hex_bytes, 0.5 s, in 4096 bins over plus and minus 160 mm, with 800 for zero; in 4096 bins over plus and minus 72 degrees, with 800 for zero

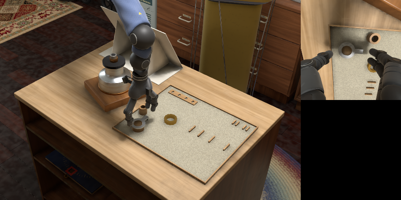R -37 1097 1292, 0 100 1, 63 0 77, 106, tips 0 -65 177, 15 63 178, -15 63 178. Base. Camera 1175, 0 62 78, 100 0 0

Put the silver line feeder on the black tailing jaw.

8097FA8A980080080056F80082F8018007DF8018007E0801800801802
